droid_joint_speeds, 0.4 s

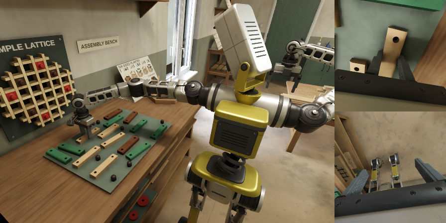R joints 129 39 -99 104 -57 98 -115, 378 -142 295, 0 0 -100, 0 -100 0, 110. L joints 125 96 65 43 85 80 42, -194 721 26, 0 0 -100, -1 100 0, 35. Torso joints 401. Base. Camera -691 -13 632, 78 39 -49, 46 -88 3

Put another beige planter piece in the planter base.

[0.00, 0.00, 0.00, 0.00, 0.00, 0.00, 0.00, 0.00, -0.11, -0.08, -0.04, 0.10, 0.09, 0.13, -0.04, 0.76, 0.000, 0.000, 0.000, 0.000]
